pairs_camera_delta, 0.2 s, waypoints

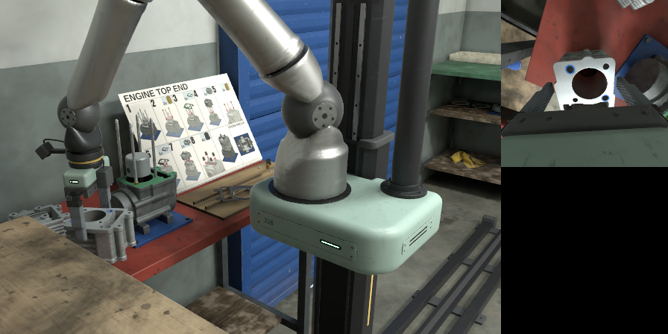R -316 108 994, 1 94 35, 12 -35 93, 110. Base. Camera 1273, -1 -94 -35

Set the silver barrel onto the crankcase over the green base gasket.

position x=+0 y=+0 z=+0 grip=-40 | base forward=+0 left=+0 turn_left=+0.0
